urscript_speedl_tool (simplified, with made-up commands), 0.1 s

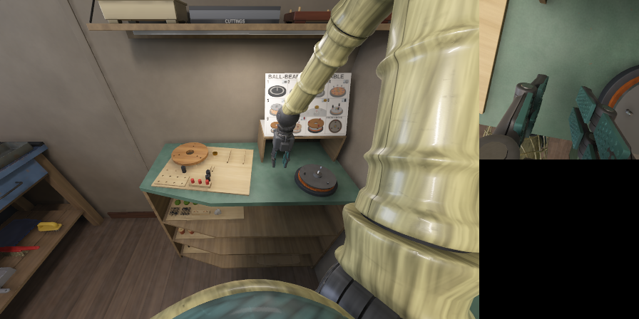R 188 501 603, 0 100 -1, 100 0 -5, 40. Camera 613, 0 63 78, 100 0 0

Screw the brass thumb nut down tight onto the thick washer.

speedl(in_tool([0.060, -0.230, 0.016, 0.02, -0.01, -0.15]), a=5)
rq_move(165)
